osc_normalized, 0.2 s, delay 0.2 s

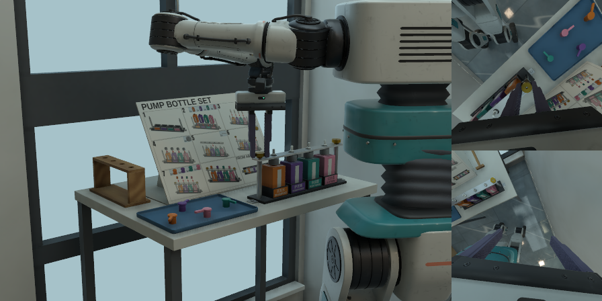R 315 -199 421, 0 0 -100, 0 -100 0, 128. L 339 286 136, 0 0 -100, 2 100 0, 27. Base. Camera -1168 563 465, 97 -12 -21, -12 -99 0

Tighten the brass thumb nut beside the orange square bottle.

[0.000, 0.000, 0.000, 0.000, 0.000, 0.000, -1.00, 0.000, 0.000, 0.000, 0.001, 0.000, -0.351, 0.35, 0.000, 0.000, 0.000]
